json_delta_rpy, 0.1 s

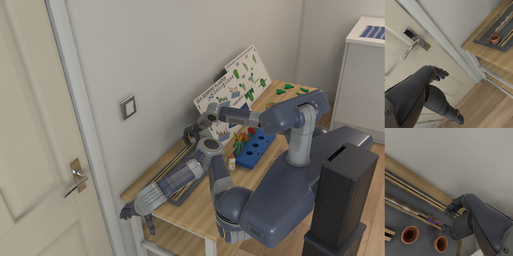R 678 -161 875, -1 2 -100, 98 20 -1, 22, tips 15 29 124, 24 65 126, 6 66 125, -10 40 66, -22 39 60. L 398 340 951, 0 0 -100, -100 0 0, 96, tips 15 12 123, 21 -106 124, 4 -106 125, -13 -107 122, -28 -104 102. Base. Camera -373 765 1891, 63 -55 -55, -69 -72 -5

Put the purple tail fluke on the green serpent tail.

{"right": {"position": {"x": 0.8, "y": 3.6, "z": -7.6}, "rotation": {"roll": -0.3, "pitch": 0.0, "yaw": 1.1}}}
